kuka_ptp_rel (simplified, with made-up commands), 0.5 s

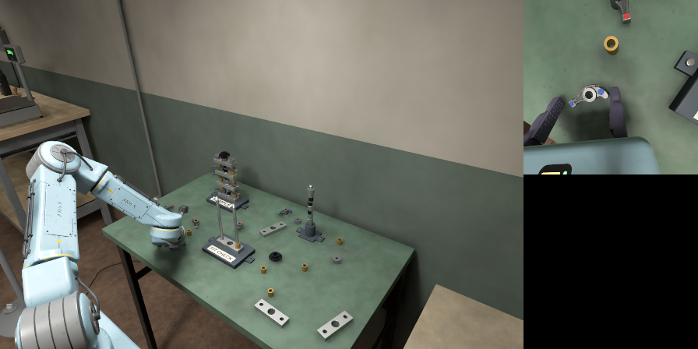R joints -65 61 -53 126 -33 -63 -102, 509 246 17, 45 37 -81, 64 -77 0, 72. Torso joints 492. Base. Camera -26 -592 767, 67 58 -47, 63 -77 -5

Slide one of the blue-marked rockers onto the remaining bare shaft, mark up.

GRIP(19.9)
